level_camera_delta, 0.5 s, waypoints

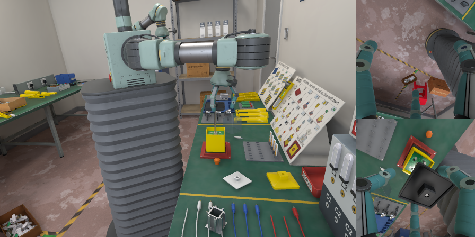R 159 304 895, -8 100 -1, -98 -8 17, 90, tips 0 -50 147, 48 25 147, -48 25 147. L -103 100 1494, 0 100 0, 76 0 -66, 142, tips 0 82 147, 71 -41 147, -71 -41 147. Base. Camera 532, -3 37 93, 100 8 0

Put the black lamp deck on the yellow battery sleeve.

R501569500506500531485t500500500i492498500m508498500 L501500500500500500500 B500500500
